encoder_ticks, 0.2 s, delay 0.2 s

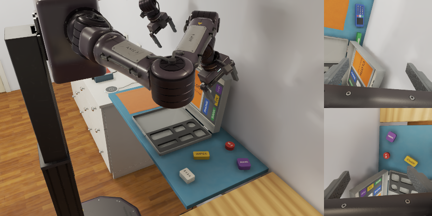R joints 74 73 -67 123 -78 -22 37, 498 -287 1216, 50 0 -87, -86 -15 -49, 110. L joints 72 65 -65 110 -77 -24 53, 554 291 1212, 50 0 -86, 84 26 49, 110. Torso joints 946. Base. Camera -62 -966 1700, 35 75 -55, 91 -42 0
2886,2881,1288,3450,1159,1798,2463,110,2872,2792,1306,3303,1170,1774,2649,110,946,0,0,2048

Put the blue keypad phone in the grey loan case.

2869,2876,1314,3448,1147,1797,2464,110,2873,2793,1309,3303,1165,1777,2650,110,928,0,0,2048
